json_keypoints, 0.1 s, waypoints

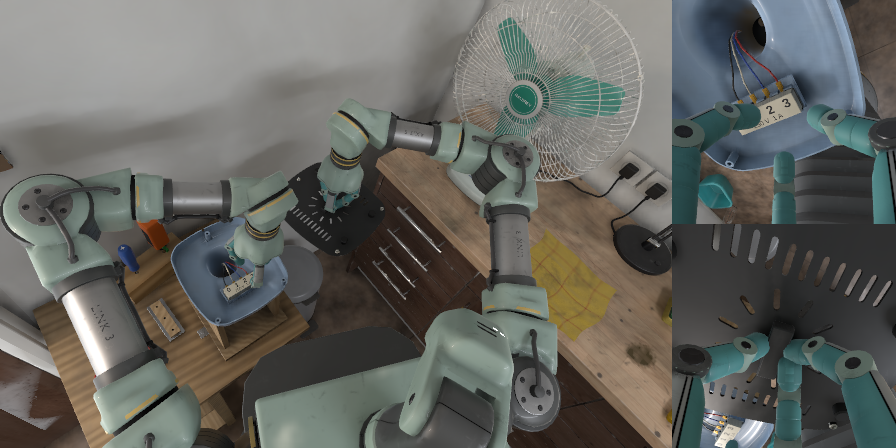R 509 -96 348, 0 2 -100, -93 -37 0, 8, tips 0 -21 147, 8 4 145, -1 6 141. L 400 102 324, 2 13 -99, 42 -90 -11, 41, tips 0 28 146, 25 -14 147, -25 -14 147. Base. Camera 27 130 1066, 50 -25 -83, -26 -96 13
{"right": {"points": [509.2, -97.7, 468.2, 521.8, -90.6, 348.2, 496.3, -100.8, 348.1], "thumb": [0.0, -20.8, 146.6], "index": [8.0, 3.8, 145.4], "middle": [-0.7, 5.6, 140.7]}, "left": {"points": [398.4, 85.8, 442.9, 413.4, 73.9, 320.5, 387.5, 129.1, 327.4], "thumb": [0.0, 28.4, 146.3], "index": [24.7, -14.3, 146.9], "middle": [-25.4, -14.4, 147.1]}, "base": [0.0, 0.0, 0.000]}

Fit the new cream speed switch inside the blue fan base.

{"right": {"points": [509.2, -96.9, 468.5, 526.3, -88.2, 348.6, 491.8, -102.0, 348.4], "thumb": [0.0, 4.1, 133.6], "index": [-23.0, -12.7, 116.9], "middle": [16.8, -9.8, 123.0]}, "left": {"points": [399.3, 94.2, 446.6, 415.5, 82.0, 324.3, 385.9, 135.9, 330.7], "thumb": [0.0, 30.5, 146.9], "index": [26.7, -15.3, 146.9], "middle": [-26.9, -15.3, 147.1]}, "base": [-0.1, 0.4, 0.000]}
